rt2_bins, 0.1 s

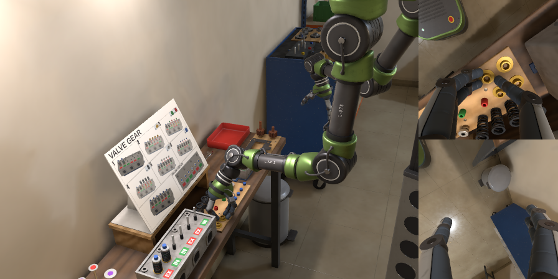R 559 -414 959, 27 -10 -96, 96 -1 27, 126, tips 0 -75 146, 12 74 147, -12 74 147. L 455 350 868, 1 3 -100, 38 93 3, 19, tips 0 19 145, 12 -17 146, -12 -17 146. Base. Camera -413 1164 1867, 64 -58 -50, -70 -71 -8

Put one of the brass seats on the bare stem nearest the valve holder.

0 128 128 128 128 128 128 0 128 128 128 128 128 128 128 128 128 128 128 128 128 128 128 217 128 128 128 128 128 128 128 128 128 128 128 128
